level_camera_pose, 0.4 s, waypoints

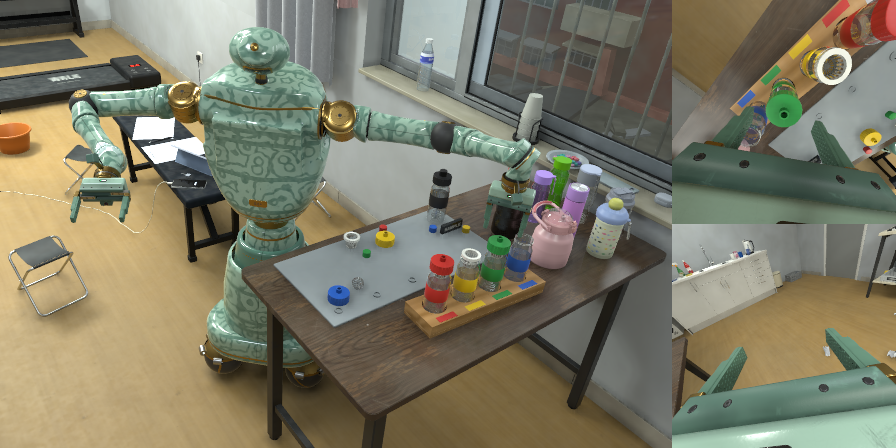R -566 864 1335, 9 30 -95, -100 1 -9, 110. L 498 856 1366, -1 100 -1, -92 -1 40, 81. Base. Camera 1840, 3 54 84, 100 -6 0
R358716584509530405400501491110 L624714591499600499408499540081 B500500500

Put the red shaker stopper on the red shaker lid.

L624712592499600499408499540081
